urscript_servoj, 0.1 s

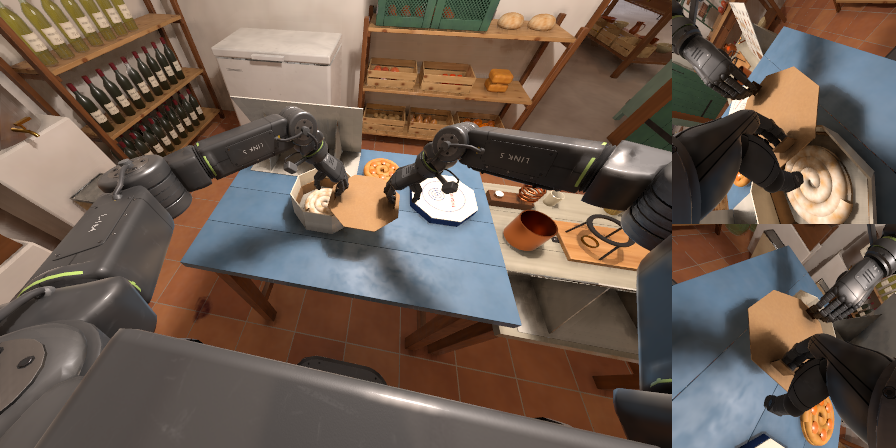R joints 96 31 -110 84 -71 51 134, 564 -90 146, 13 -22 -97, 4 98 -21, 42, tips 13 13 104, 17 67 106, 3 67 106, -10 66 102, -24 67 92. L joints 74 36 -76 84 -91 70 132, 565 119 145, 14 20 -97, -1 98 20, 42, tips 12 -13 104, 17 -67 105, 3 -67 105, -10 -65 102, -23 -68 92. Torso joints 759. Base. Camera 127 14 599, 58 11 -81, 18 -98 0
servoj([1.6772, 0.5457, -1.9178, 1.4647, -1.2325, 0.8833, 2.3339]) # right
rq_move(123) # right
set_thumb([0.013, 0.013, 0.104]) # right
set_index([0.017, 0.067, 0.106]) # right
set_middle([0.003, 0.067, 0.106]) # right
set_ring([-0.010, 0.066, 0.102]) # right
set_little([-0.024, 0.067, 0.092]) # right
servoj([1.2851, 0.6295, -1.3216, 1.4731, -1.5859, 1.2199, 2.2952]) # left
rq_move(124) # left
set_thumb([0.012, -0.013, 0.104]) # left
set_index([0.017, -0.067, 0.105]) # left
set_middle([0.003, -0.067, 0.105]) # left
set_ring([-0.010, -0.065, 0.102]) # left
set_little([-0.023, -0.068, 0.092]) # left
set_torso([0.759])
set_base([0.000, 0.000, 0.0000])

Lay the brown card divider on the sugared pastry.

servoj([1.6499, 0.3448, -1.8944, 1.2699, -1.2185, 0.8985, 2.3605]) # right
rq_move(171) # right
set_index([0.017, 0.050, 0.102]) # right
set_middle([0.004, 0.051, 0.102]) # right
servoj([1.3222, 0.6995, -1.3444, 1.3262, -1.4828, 1.2428, 2.0847]) # left
rq_move(170) # left
set_index([0.017, -0.051, 0.103]) # left
set_middle([0.004, -0.051, 0.101]) # left
set_ring([-0.010, -0.064, 0.101]) # left
set_little([-0.023, -0.069, 0.092]) # left
